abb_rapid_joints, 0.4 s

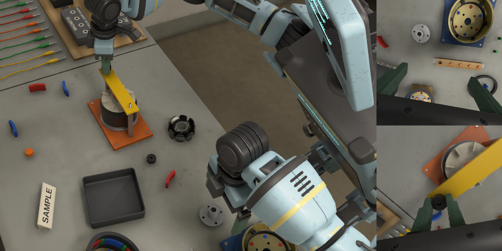R joints 140 57 -100 78 97 -96 41, 572 -439 156, 0 -1 -100, 35 94 -1, 25. L joints 139 30 -85 100 -73 100 -107, 486 112 218, 1 -1 -100, 0 100 -1, 110. Torso joints 318. Base. Camera 810 479 1029, -32 -56 -76, -91 40 9
T_ROB_R: MoveAbsJ [140.0,57.2,-100.1,78.2,97.3,-96.3,41.2], vmax, fine, tool0;
T_ROB_R: g_MoveTo 24.9;
T_ROB_L: MoveAbsJ [139.5,29.8,-84.5,100.4,-73.4,100.2,-107.2], vmax, fine, tool0;
T_ROB_L: g_MoveTo 110.0;
Set_torso [318.3];
Set_base [0.0,0.0,0.0];

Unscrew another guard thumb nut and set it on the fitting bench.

T_ROB_R: MoveAbsJ [139.0,57.1,-98.5,77.7,97.0,-97.1,-12.4], vmax, fine, tool0;
T_ROB_R: g_MoveTo 0.0;
T_ROB_L: MoveAbsJ [139.5,29.8,-84.5,100.3,-73.4,100.2,-107.3], vmax, fine, tool0;
